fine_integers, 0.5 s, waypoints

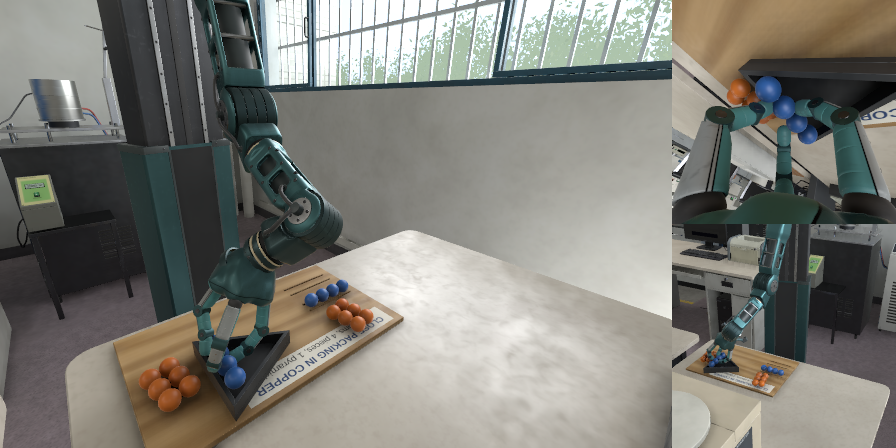R 315 -249 52, -10 -44 -89, 98 9 -16, 29, tips 0 -23 152, 20 11 151, -21 12 151. Base. Camera 656 -467 396, -51 79 -35, 84 55 1
31478,-24939,5155,18844,21437,-6038,2949,0,-2288,15165,1951,1126,15140,-2055,1186,15057,0,0,0

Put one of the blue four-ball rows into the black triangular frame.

31576,-24951,4547,18831,21455,-6028,3024,0,-2314,15246,2062,1133,15143,-1962,1291,15057,-13,0,2
